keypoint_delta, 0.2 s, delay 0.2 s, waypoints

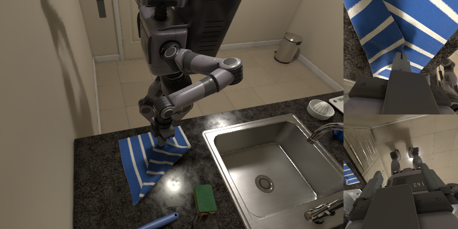R -288 402 985, 0 100 0, -29 0 96, 94. L 11 727 504, -1 100 0, -59 0 81, 2. Camera 1677, 5 74 67, 100 -7 0

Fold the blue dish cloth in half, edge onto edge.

R500500500 L493516506503501496498501503
